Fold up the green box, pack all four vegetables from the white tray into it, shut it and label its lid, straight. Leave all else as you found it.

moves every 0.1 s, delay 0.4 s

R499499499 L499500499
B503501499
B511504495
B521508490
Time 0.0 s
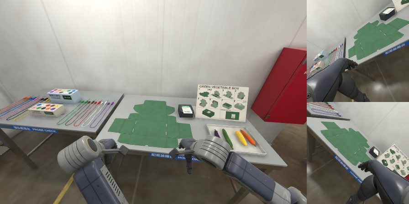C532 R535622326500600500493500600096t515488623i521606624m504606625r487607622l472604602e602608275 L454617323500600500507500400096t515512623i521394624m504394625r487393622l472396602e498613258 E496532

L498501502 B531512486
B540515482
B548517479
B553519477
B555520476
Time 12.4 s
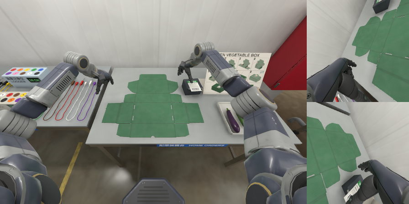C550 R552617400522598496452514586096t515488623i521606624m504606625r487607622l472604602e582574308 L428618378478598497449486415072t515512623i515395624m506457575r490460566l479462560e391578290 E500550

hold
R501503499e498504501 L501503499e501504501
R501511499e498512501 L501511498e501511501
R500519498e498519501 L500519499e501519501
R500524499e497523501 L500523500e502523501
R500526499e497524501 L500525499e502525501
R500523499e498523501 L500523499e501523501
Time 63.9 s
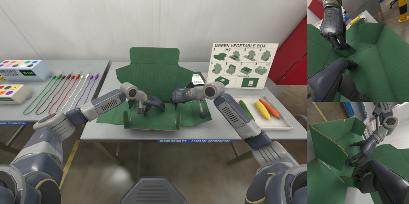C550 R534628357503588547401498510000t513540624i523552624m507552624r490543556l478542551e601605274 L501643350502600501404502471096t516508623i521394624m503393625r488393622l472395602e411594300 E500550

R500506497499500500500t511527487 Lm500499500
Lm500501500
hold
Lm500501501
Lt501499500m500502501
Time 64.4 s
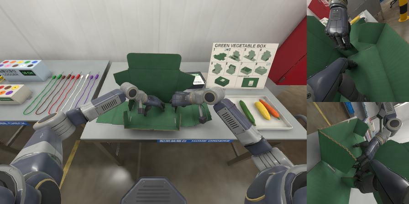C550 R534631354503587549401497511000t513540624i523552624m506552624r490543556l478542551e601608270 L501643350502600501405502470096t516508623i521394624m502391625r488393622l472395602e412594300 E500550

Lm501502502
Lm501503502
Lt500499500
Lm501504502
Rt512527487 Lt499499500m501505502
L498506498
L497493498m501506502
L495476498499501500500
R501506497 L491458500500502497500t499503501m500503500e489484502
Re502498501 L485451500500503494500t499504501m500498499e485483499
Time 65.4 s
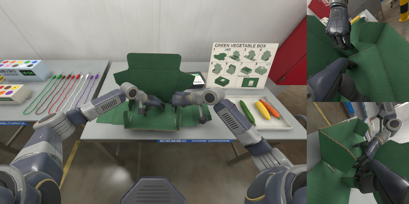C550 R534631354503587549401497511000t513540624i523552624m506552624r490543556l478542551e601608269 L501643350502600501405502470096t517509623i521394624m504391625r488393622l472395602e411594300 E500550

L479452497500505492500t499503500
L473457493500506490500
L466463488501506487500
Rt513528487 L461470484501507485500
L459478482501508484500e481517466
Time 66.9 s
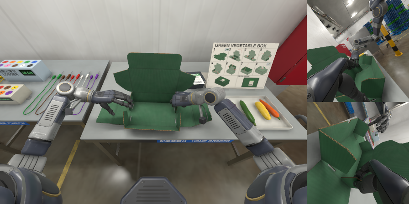C550 R534631354503587549401497511000t514540624i523552624m506552624r490543556l478542551e602607269 L458615333557582495418557498096t515512623i521394624m504394626r488393622l472395602e394607266 E500550

Lt516489503i501493497m500496499r500499499
Lt547462497i502483492m500483496r499492497l499498499
Lt558433480i504468479m500469489r497481491l496495497
Lt537415460i504471478m500462481r496476487l492489492
Lt496421455i503482484m500476486r496476484l490483483
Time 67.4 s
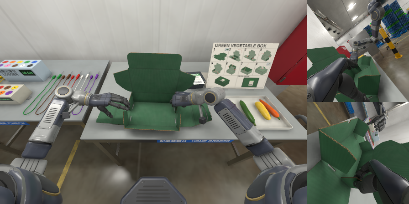C550 R534631354503587549401497511000t514540624i523552624m506552624r490543556l478542551e602607269 L457617332559581494419559499096t516511623i521394624m504394626r488393622l472395602e395608265 E500550

Lt479449469m500488490l492488487
Lt485479486i501495494m500494493r499490491
Lt490493498r499494493
L502504499t495497500
L507518499i501496495r500498498
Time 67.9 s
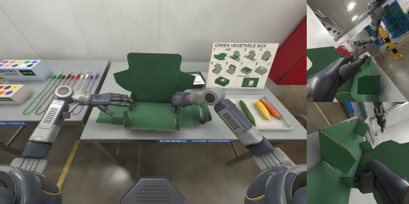C550 R534631354503587549401497511000t514540624i523552624m506552624r490543556l478542551e602607269 L457617332559581494419559499047t576420589i525363605m504353609r484367608l464384594e395608265 E500550

L512531498t498499499
L515536497t495498500
L514534498t498499500e510510498
Rt514528487m498486493 L509525501t496498500
L503514506t501500500
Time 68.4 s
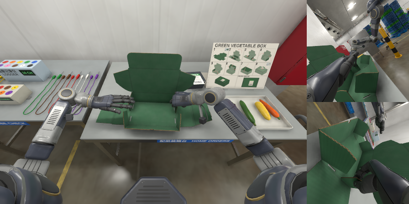C550 R534631354503587549401497511000t514540624i523552624m506552624r490543556l478542551e602607269 L459622332559581494419559499028t557397575i526361602m504347602r482355597l460380589e396610265 E500550

Ri499494497m497485492 L501507512t501501500
Rm496484491 L501504517t501501500
L502504519t501501500
Rm497485492 L502505519t500500501
Rm499486493 L502507519
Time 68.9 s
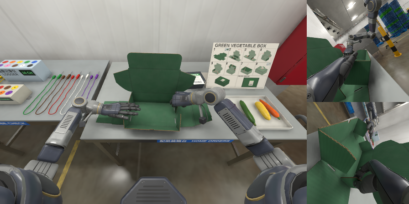C550 R534630354503587549401497511000t515540624i523552624m509552624r490543556l478542551e602607269 L463636333559581494419559499027t554395574i526360602m504347602r483355598l460380589e401614264 E500550

L501509519
Rm500487494 L502511518498500501500t501501502
Rm502489495 L502512516497500501500
Rt512528487i499494498m503491496 L501511510
Rm503490495 L500509505499500501500t498500502e502496508
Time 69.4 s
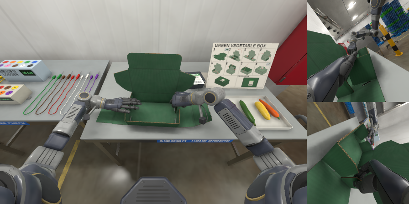C550 R534631354503587549401498511000t515540624i523552624m504552624r490543556l478542551e602607269 L464638344559580494419559499026t554395573i526360602m504347602r483355598l460380588e402611275 E500550

Rt510527487i498493497m499485492 L500509502l498499498e500497505
Lt498501502l497500498e501499502
Rt509526488m498483491 Lt503503502
Rm495482490 Lt505504502l496500498
Lt504503503l496500498
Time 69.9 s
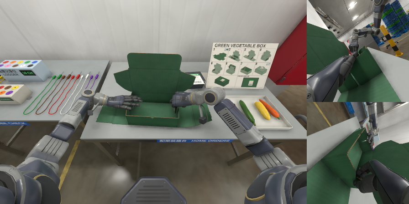C550 R534631354503587549401497511000t517541624i524553625m506554625r490543556l478542551e601607270 L464640351559580492419559498026t554395574i526360602m504347602r483355598l462377586e405607284 E500550

Rm498484491 Ll495500498
Rt507522491i499494498m498487493 Lt504503503l496501498
R500505499t503508497i499498499m500495497 Ll496501498
Rt501499500i500501500m501500500 Lt504504504
R500504499t501498500i500502500m500502500 Lt503504504l501500500
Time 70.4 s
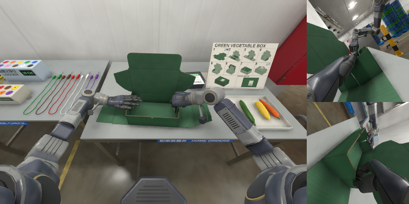C550 R534631354503587549401497511000t517541624i524553624m507553625r490543556l478542551e601607270 L464640351559580492419559498026t553395573i526360602m504347602r483355598l462377585e405607284 E500550

R500501499t501497500i500503500m500503500 Lt502503505l502500502
R499490495t501497500i500504500m500504500 Ll502500502
R499478491500500500500t499489500i500512501m500512500r500499502l500499501 Lt502504505i500497496l502502503
R500470489498500501500t499482500i500520501m500519500r500498506l501498505 Lt500503505l502501501
R502468489496500502500t498480500i500520501m499520501r500499504l501499504 Ll501501502
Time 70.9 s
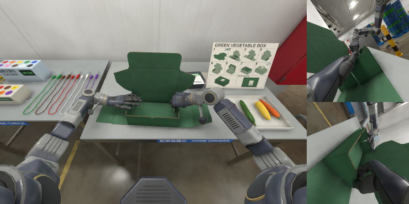C550 R534632353503588548401498511002t517538625i524554624m507555625r490543556l478542551e601607269 L464641351559580490419559496027t557396573i526360602m504347602r483355598l458377583e405606284 E500550

R506468492492499505500m499513500r500499506l501499506 Ll501501502
R509469494487499508500r500499505 Lt499502504l501501502
R510472496485499508500m500501500r500499505l500499504
R510476497486499508500r500500502l500500502e505483511 Lt499502504
R509478497486499509500r500500501 Lt499502504
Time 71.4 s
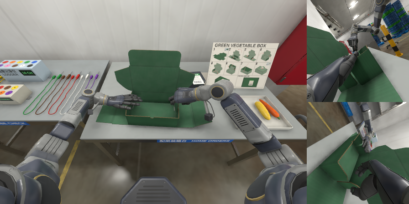C550 R534618348501590544401496511044t515518625i524577626m507577626r490541560l478540555e604603271 L464640351559580490419559496028t558397574i526360602m504347602r483355598l460377584e405606284 E500550

R510478497485499509500 Lt498502504
R510478497485499509500 Lt499502504l500501501
R510479498486499508500 Lt499502504l499501501
R506486499491499505500
Lt500502503
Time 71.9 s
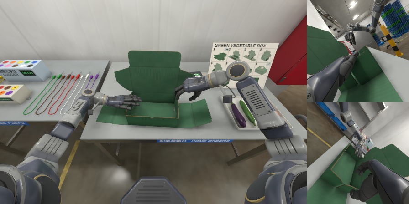C550 R539604345484597519402482512051t515514625i524579626m507579626r490540566l478539559e607595277 L464640351559580491419559497028t557397575i526360601m504347602r483355598l461377585e405606284 E500550

hold
L500508498
Lt499502504
Ll500501502
R499500499
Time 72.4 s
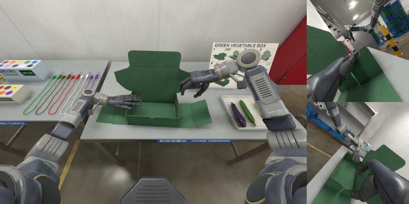C550 R542597344474597502404474514051t515514625i524579626m507579626r490540566l478539559e607590281 L464640351559580491419559497028t556396574i526360601m504347602r483355598l460377585e405606284 E500550

R498500499
Lt500502503l500503504
Ll500504504
Ll500504505
Ll500503503
Ll500501500
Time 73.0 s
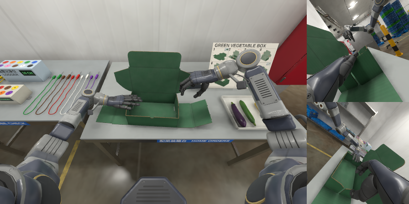C550 R542597344475597502404474514051t515514625i524579626m507579626r490540566l478539559e607591281 L464640351559580491419559497028t555396575i526360601m504347602r483355598l460376584e405607284 E500550

Lt501502502
Ll498501499
hold
Rt500497500i500505501m500502500r500500502 Lt501501502l498501499
Rt500489501i499514501m499509501r500498515l501497507 Lt502501501l497501499
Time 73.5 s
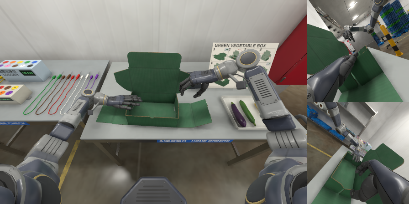C550 R542597344475597502404475514051t515514625i524579626m507579626r490540566l478539559e607591281 L464640351559580492419559498028t555396576i526360601m504347602r483355598l462378587e405607284 E500550

Rt500480500i498518500m498519501r498510540l501501528 Ll497501498
Rt500479498i497516499m498523500r497545552l497527546 Lt502502502
Rt500485497i498513497m498517498r496560538l492557537 Lt502502502l499502500
Rr499552514l493557514 Ll500500498
Ri500504499m500503499r501527500l496539495 Ll500500499
